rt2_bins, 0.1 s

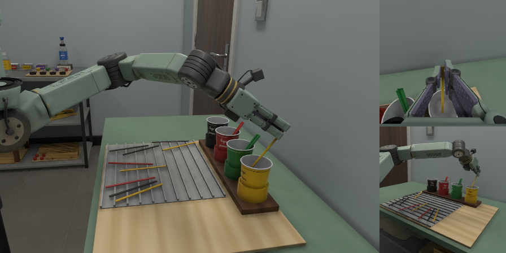R 894 -130 215, 83 -15 -54, -17 -99 1, 6. Base. Camera 539 -736 455, 20 92 -35, 98 -20 4

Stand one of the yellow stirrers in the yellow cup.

0 125 128 117 128 124 127 239 128 128 128
